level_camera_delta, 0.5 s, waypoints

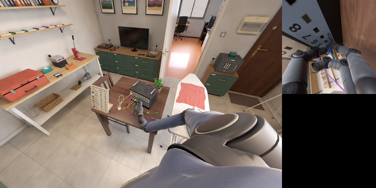R -41 919 816, -18 8 98, -53 83 -17, 0, tips 0 -16 167, 15 9 176, -15 -25 119. Base. Camera 1736, 0 69 73, 100 0 0

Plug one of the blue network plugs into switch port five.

R507503503500500499500t500507497i500488495m500500500 B500500500
